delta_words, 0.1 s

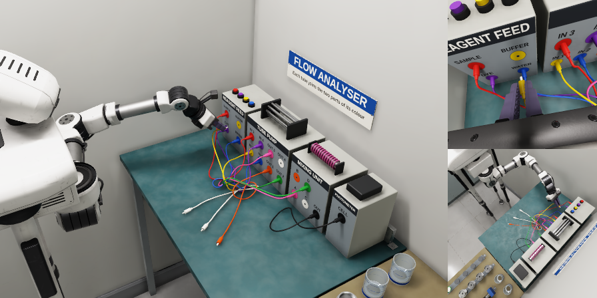R -13 887 1372, 61 71 34, 48 0 -88, 10. Base. Camera 1028, 0 58 81, 100 0 0

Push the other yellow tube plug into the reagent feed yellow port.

R right 24 down 3 away 12 ccw 1 close 10 B500500500
